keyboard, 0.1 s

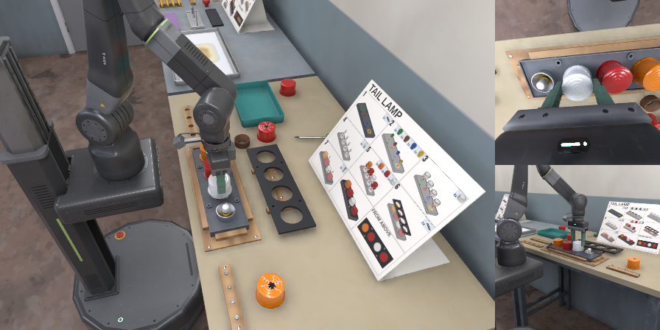R -76 685 666, 0 100 0, -24 0 97, 57. Base. Camera 760, 0 69 73, 100 0 0

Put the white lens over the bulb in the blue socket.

> f6 w1 x6
